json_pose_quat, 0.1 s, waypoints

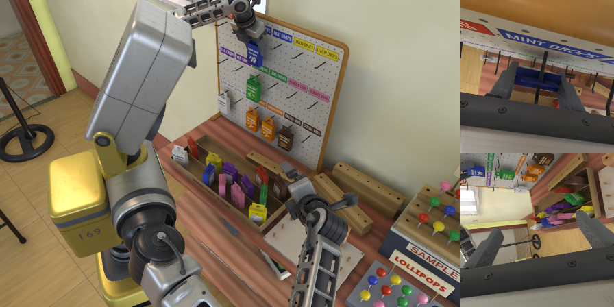R 405 -126 355, 23 85 -47, 26 -52 -81, 110. L 555 419 426, 39 17 -91, 40 -92 0, 55. Base. Camera 62 -569 1002, 26 66 -70, 92 -38 -1
{"right": {"position": [0.405, -0.126, 0.355], "rotation": [0.487, -0.856, -0.057, -0.167], "gripper": 0.110}, "left": {"position": [0.555, 0.419, 0.426], "rotation": [0.043, -0.956, -0.200, -0.212], "gripper": 0.055}, "base": [0.000, 0.000, 0.000]}

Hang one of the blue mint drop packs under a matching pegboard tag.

{"right": {"position": [0.404, -0.126, 0.355]}, "left": {"rotation": [0.044, -0.955, -0.200, -0.213], "gripper": 0.051}, "base": [0.000, 0.000, -0.001]}
